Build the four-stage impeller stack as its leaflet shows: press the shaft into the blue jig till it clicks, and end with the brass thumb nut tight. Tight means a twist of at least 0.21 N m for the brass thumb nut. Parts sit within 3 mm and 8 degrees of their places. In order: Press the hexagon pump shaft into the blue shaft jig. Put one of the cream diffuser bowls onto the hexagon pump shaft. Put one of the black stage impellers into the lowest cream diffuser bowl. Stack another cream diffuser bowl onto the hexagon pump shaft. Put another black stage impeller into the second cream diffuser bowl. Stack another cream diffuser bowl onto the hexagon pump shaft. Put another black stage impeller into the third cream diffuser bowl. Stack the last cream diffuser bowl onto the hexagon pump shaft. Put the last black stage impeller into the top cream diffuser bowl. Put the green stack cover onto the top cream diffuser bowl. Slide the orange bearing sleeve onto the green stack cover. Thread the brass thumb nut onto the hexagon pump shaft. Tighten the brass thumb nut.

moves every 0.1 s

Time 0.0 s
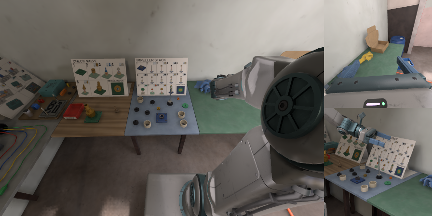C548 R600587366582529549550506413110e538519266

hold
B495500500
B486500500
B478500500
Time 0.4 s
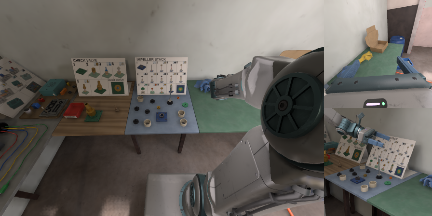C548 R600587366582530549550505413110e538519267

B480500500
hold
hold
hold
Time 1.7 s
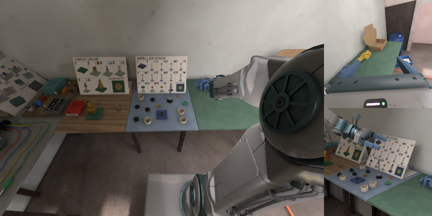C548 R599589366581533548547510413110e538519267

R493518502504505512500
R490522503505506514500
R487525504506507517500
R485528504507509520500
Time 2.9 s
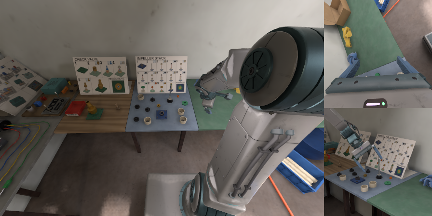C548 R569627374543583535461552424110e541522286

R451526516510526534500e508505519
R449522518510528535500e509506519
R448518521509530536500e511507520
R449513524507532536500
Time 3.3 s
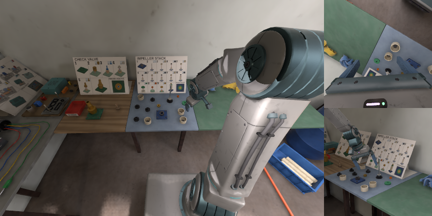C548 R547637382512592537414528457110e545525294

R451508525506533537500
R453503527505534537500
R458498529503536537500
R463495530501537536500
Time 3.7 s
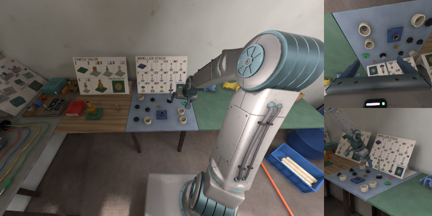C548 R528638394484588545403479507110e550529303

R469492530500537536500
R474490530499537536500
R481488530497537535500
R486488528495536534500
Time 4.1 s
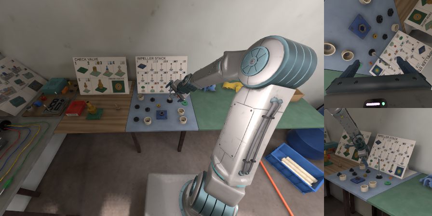C548 R517635405470578555436441549110e556533309

R491489526494535533500
R496490524493534532500
R499491522492533531500
R501493518491531529500e516512509
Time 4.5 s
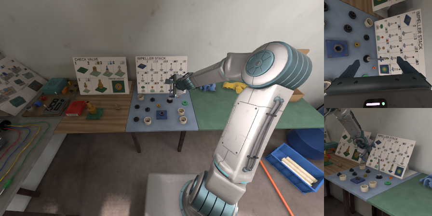C548 R514630417466567566509432573110e563538314

R503495516490529527500e517512508
R504497513490527526500e516512507
R505498511490525524500e515511506
R505498508490523522500e514510505
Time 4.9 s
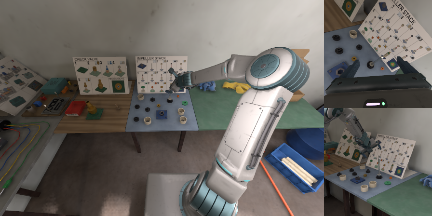C548 R516629423469565570560457567110e569542317

R505499506491521520500
R504499505492518517500
R503500504492515515500e507506503
R501500502493513513500e507505502
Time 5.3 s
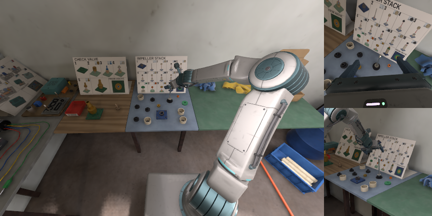C548 R518629425471565570583481552110e573546318

R502501501494511511500
R503500501495508508500
R501499501497505506500
R500500501499503503500e503502501
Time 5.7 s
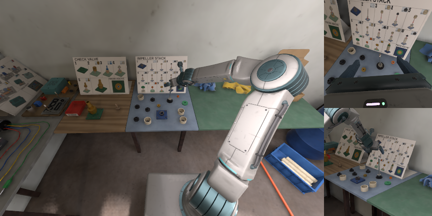C548 R519629425471567568592499540110e575547319

R500500500
hold
hold
hold
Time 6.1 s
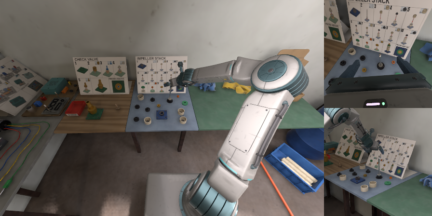C548 R518629425471567569592500539110e575547319

R501506500499500500460
R501513499499500500460
R502523499500500500464
R502531499
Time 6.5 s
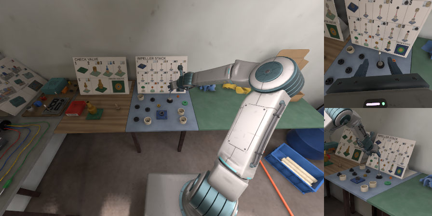C548 R519636425471567568592500539056e576550321

R504539499
R504543498
R503540498500500501500
R502533499
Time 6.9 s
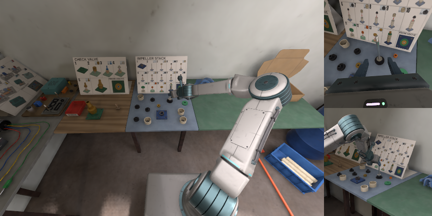C548 R520653424471567568592500539056e587566328

R503526499
R502520499
R501513499
R500507499
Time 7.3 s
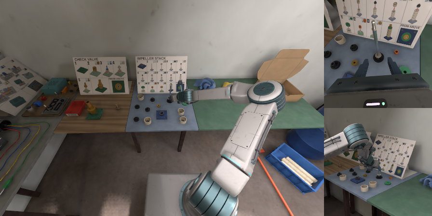C548 R521661424471567568592500539056e592575331

R500503499
hold
hold
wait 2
R498503505500501500484
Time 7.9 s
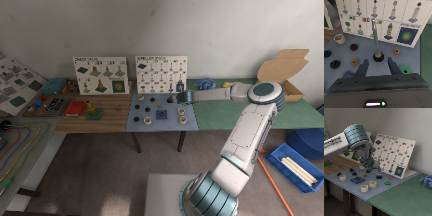C548 R521661424471567568592500539056e592576331

R496508510500503500500
R492514518500505499500
R490518523500506499500
R490518523500505500500
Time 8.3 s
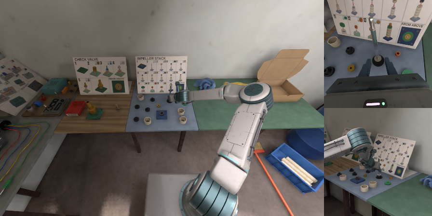C548 R518666431476567570594500533040e587582338

R493516520500503500500
R495511515
R496508510
hold
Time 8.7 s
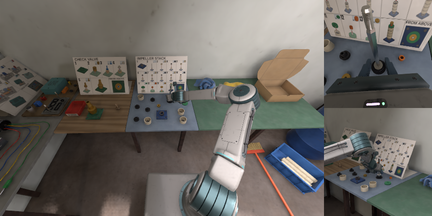C548 R516672437477567570595500531040e583588343

R500501501
hold
hold
R500500500500500500460
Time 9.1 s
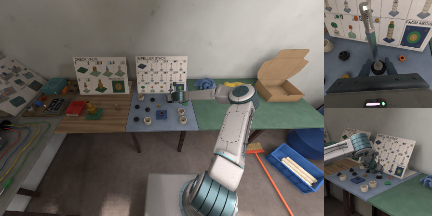C548 R516672438477567570595500531040e583588343

hold
R500499500
hold
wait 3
R500498500
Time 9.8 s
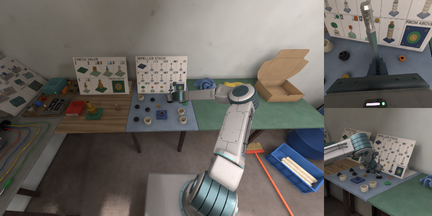C548 R516672438477567570595500531008e583588343

R500496500
R500489500
R500483499e500487495
R500480494e502486493
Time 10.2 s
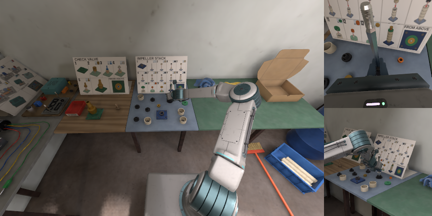C548 R516667437477567570595500531008e582585342

R500482487500501500500
R499488474500503500500
R499494462500506500500
R499497453500511500500
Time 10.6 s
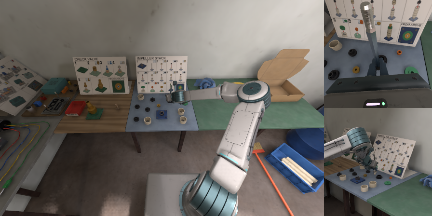C548 R515663425482567572597500524008e586580337

R498497450500514500500
R497496453500514500500
R498495458500513500500
R499497466500510500500
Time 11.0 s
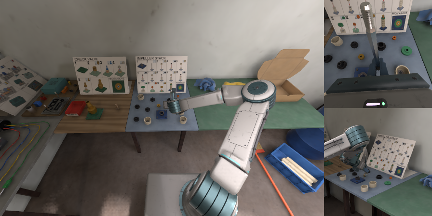C548 R515661408495567574600500507008e588577335

R499500475500507500500e498500502
R499504485
R500505493
R500503497
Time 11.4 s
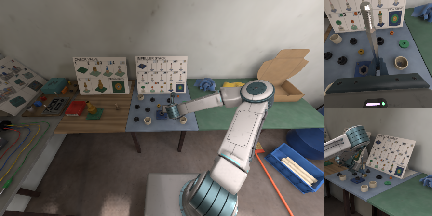C548 R514662400499567574600500501008e587578336

hold
hold
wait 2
R494500500
R487500500
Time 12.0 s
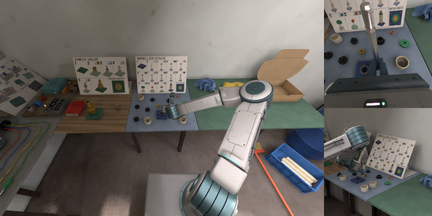C548 R512663400499567574600500501008e587578336

R479501499
R474501499
R474502499
R479504499
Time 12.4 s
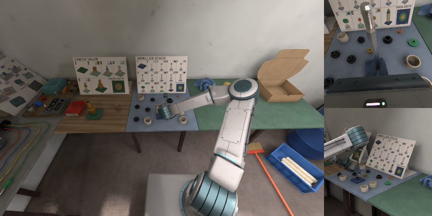C548 R503663400499567574600500501008e579580342

R487505500
R493504500
R497504500
R499503499
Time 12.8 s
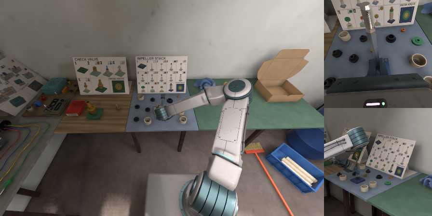C548 R500666400499567574600500501008e575582345

R500504499
R500504500
R500504500
R500504500
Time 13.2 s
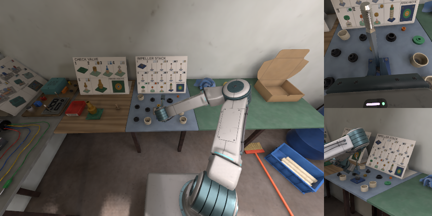C548 R500667400499567574600500501008e575583345

R500504500
R500505500
R500505500
R500505500
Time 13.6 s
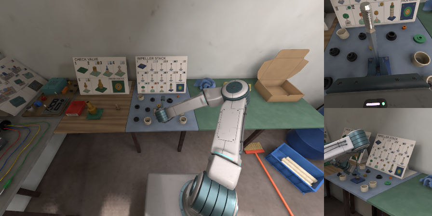C548 R500670400499567574600500501008e575585346

R500504500
R500504500
R500505500
R500505500
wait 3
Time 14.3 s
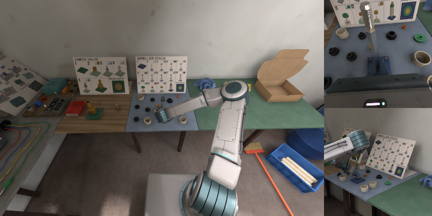C548 R499670400499567574600500501008e575586347

R500503500e504504500
R500501500
R500500500
R500499500
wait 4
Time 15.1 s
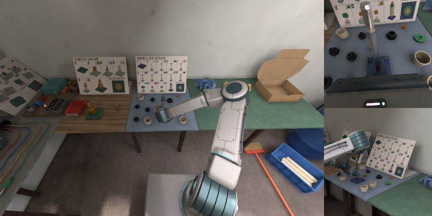C548 R500670400499567574600500501008e575586346

R500500500499500500516
hold
hold
hold
R500500499
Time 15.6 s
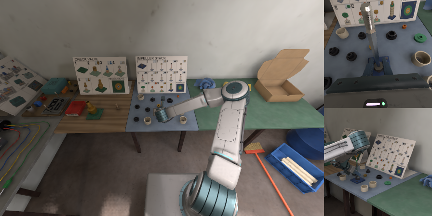C548 R500670400499568574600500501024e575586346

R500495496
R500490492
R501485484
R500483477
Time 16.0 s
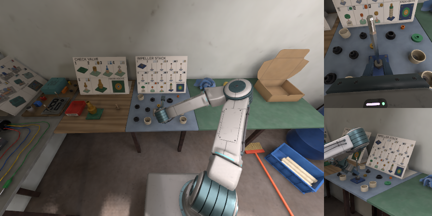C548 R500665395499568574600500501024e576583345

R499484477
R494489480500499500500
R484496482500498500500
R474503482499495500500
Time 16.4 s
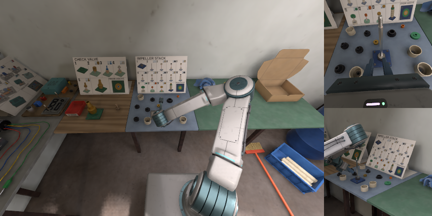C548 R495662387497568574600500504024e574578344

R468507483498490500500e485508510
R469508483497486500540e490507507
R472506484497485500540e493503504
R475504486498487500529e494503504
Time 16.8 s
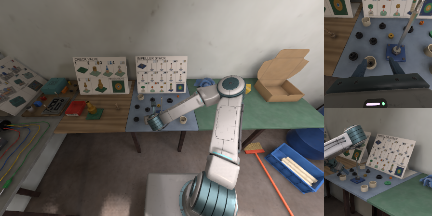C548 R482664380484570569597500522068e569580347

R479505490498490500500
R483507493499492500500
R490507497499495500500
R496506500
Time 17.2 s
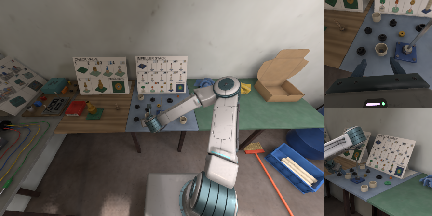C548 R477667378478572566595500532068e566583349

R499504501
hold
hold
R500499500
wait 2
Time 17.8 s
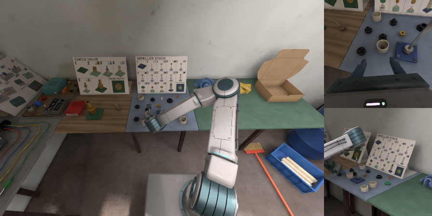C548 R476668378478572566595500532068e566583349

hold
R501499504
R501499510
R501499520501500500500
R501500528
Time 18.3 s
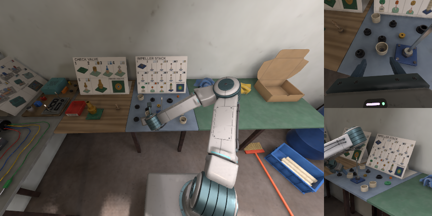C548 R476668382478571566595500532068e566583349

R501499528501500500500
R501499523502499500500
R501500515
R501502508
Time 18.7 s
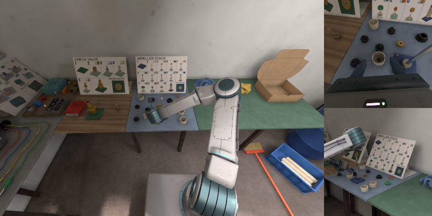C548 R477668392477570568595500532068e567583349

R500501503
hold
hold
hold
hold
